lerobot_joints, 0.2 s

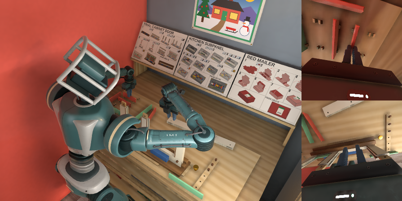R joints 101 59 -85 126 90 -93 -115, 401 -218 287, 24 0 -97, 3 -100 1, 24. L joints 73 28 -79 43 78 -81 106, 612 302 67, 0 0 -100, 100 1 0, 7. Torso joints 432. Base. Camera -459 -743 1154, 63 49 -61, 63 -77 3
{"right_j1.pos": 101.2, "right_j2.pos": 59.2, "right_j3.pos": -85.5, "right_j4.pos": 126.2, "right_j5.pos": 90.1, "right_j6.pos": -92.7, "right_j7.pos": -115.0, "right_grip.pos": 22, "left_j1.pos": 73.0, "left_j2.pos": 28.1, "left_j3.pos": -79.5, "left_j4.pos": 43.4, "left_j5.pos": 77.7, "left_j6.pos": -80.7, "left_j7.pos": 105.5, "left_grip.pos": 6, "t1.pos": 431.7, "forward.pos": 0.0, "left.pos": 0.0, "turn_left.pos": 0.0}

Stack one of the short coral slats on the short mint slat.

{"right_j1.pos": 101.1, "right_j2.pos": 59.2, "right_j3.pos": -85.6, "right_j4.pos": 126.3, "right_j5.pos": 89.9, "right_j6.pos": -92.6, "right_j7.pos": -115.0, "right_grip.pos": 22, "left_j1.pos": 75.4, "left_j2.pos": 29.5, "left_j3.pos": -80.6, "left_j4.pos": 45.9, "left_j5.pos": 79.2, "left_j6.pos": -82.7, "left_j7.pos": 106.8, "left_grip.pos": 0, "t1.pos": 432.6, "forward.pos": 0.0, "left.pos": 0.0, "turn_left.pos": 0.0}
